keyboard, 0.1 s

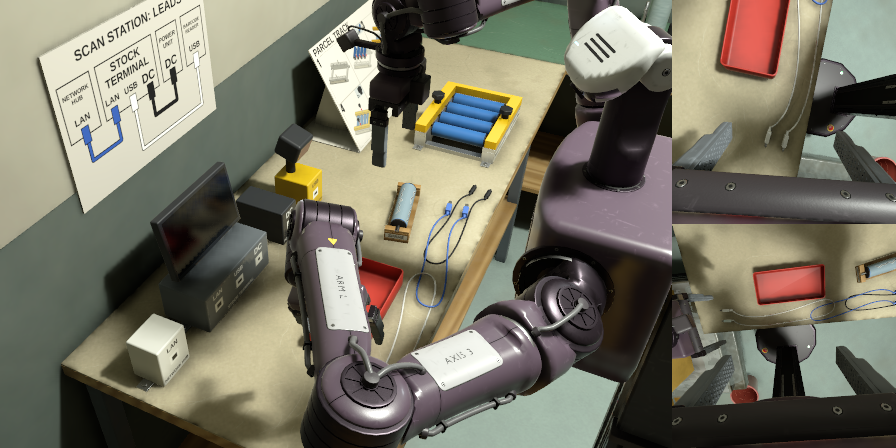R 93 572 917, 0 100 0, 44 0 90, 110. L 13 824 750, 22 94 25, 94 -13 -33, 110. Base. Camera 1015, 0 63 78, 100 0 0

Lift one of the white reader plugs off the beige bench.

L> a3 f1 s3 k2 e2 j2
